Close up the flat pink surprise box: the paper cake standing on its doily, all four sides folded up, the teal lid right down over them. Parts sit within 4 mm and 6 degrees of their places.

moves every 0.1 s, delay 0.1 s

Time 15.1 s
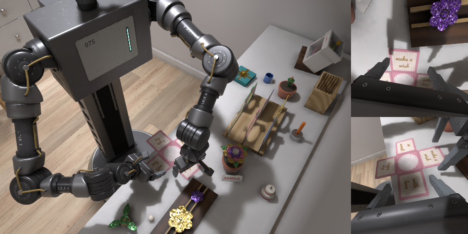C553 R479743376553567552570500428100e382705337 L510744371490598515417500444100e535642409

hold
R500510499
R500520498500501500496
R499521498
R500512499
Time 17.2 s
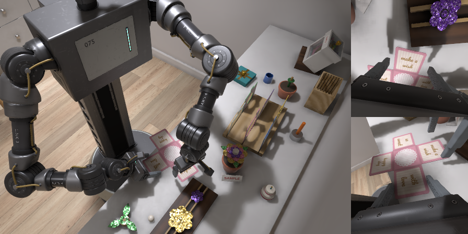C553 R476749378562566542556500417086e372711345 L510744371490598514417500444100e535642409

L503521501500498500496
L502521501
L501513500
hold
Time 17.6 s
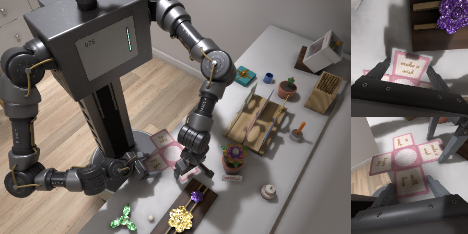C553 R476749378562566542556500417086e372711345 L510751371490598515418500443096e534646409

L501503500500500500485
hold
hold
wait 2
L500500500
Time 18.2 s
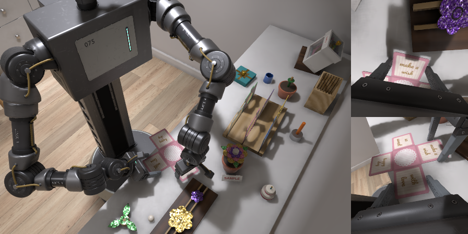C553 R476749378562566542556500417086e372711345 L511751371490598514418500443087e534647409

L500498500
L500494500
L500491500
L500489501
L499487502
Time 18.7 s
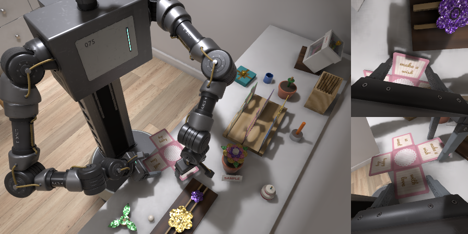C553 R476749378562566542556500417086e372711345 L511749371490598514418500443087e535645409

L498486503
L498485504
L497485505
L497486505500500500511
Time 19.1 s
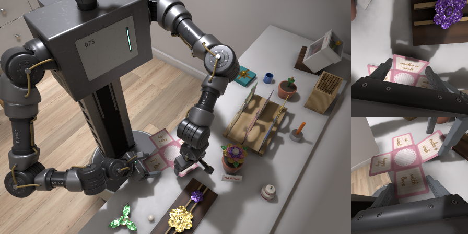C553 R476749378562566542556500417086e372711345 L510743373490598514418500443087e536642410

L498491504
hold
hold
hold
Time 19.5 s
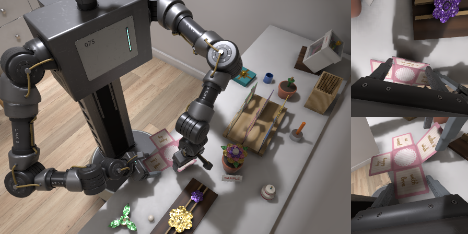C553 R477749378562566542556500417086e372711345 L508740374490598514418500443087e538639411

hold
L500503499
L502515497
L503526495
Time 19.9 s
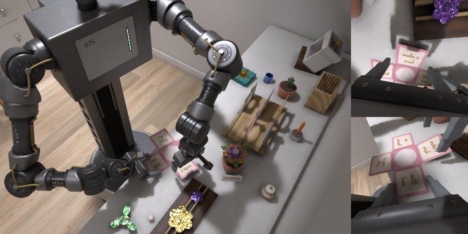C553 R477749378562566542556500417086e372711345 L509740374490598514418500443098e538639411

L503527495
L503521495500500500487
L502511497
L501504499
